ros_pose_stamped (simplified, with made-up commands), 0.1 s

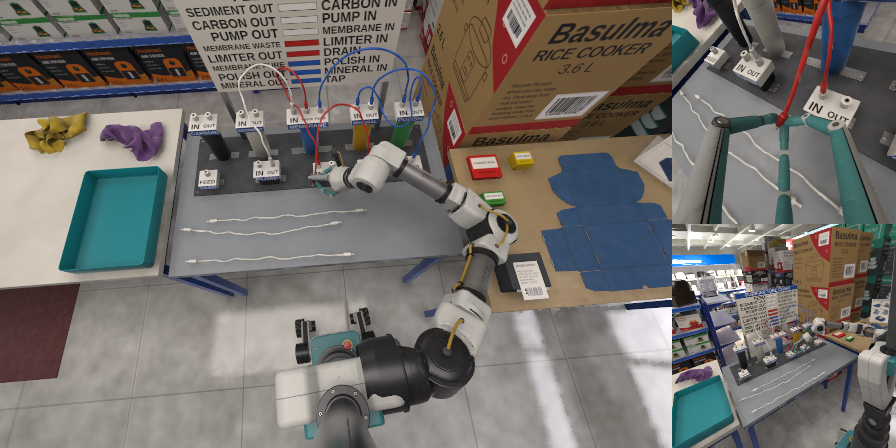R 650 -22 885, 46 49 -74, 3 -84 -54, 6, tips 0 -15 199, 4 4 197, -6 4 197. Base. Camera 156 -16 1739, 35 -5 -93, -16 -99 0
pose: {position: {x: 0.6496, y: -0.0219, z: 0.8848}, orientation: {x: -0.931, y: 0.052, z: -0.233, w: 0.275}}
gripper: {position: 0.0060}
thumb: {thumb_x: 0.0000, thumb_y: -0.0152, thumb_z: 0.1988}
index: {index_x: 0.0045, index_y: 0.0039, index_z: 0.1969}
middle: {middle_x: -0.0058, middle_y: 0.0039, middle_z: 0.1972}
base: {forward: 0.0000, left: 0.0000, turn_left: 0.000}

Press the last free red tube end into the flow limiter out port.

pose: {position: {x: 0.6645, y: -0.0579, z: 0.8956}, orientation: {x: -0.913, y: -0.008, z: -0.319, w: 0.254}}
gripper: {position: 0.0134}
thumb: {thumb_x: -0.0010, thumb_y: 0.0109, thumb_z: 0.1887}
index: {index_x: 0.0024, index_y: -0.0129, index_z: 0.1929}
middle: {middle_x: 0.0031, middle_y: -0.0151, middle_z: 0.1900}
base: {forward: 0.0000, left: -0.0001, turn_left: 0.000}
